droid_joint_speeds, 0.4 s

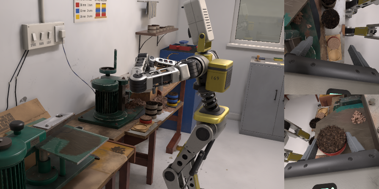R joints 57 39 -55 84 117 -79 109, 456 -77 974, -22 81 -54, 96 27 0, 75. L joints 70 57 -63 130 96 -91 -31, 325 151 991, -5 -26 -96, -98 21 -1, 100. Torso joints 417. Base. Camera -474 1751 1518, 44 -85 -30, -88 -47 5

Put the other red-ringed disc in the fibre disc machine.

[-0.06, -0.02, -0.01, -0.04, -0.02, 0.02, -0.07, 0.19, 0.38, -0.22, 0.21, -0.33, 0.21, -0.15, 0.61, 0.46, 0.000, 0.000, 0.000, 0.000]
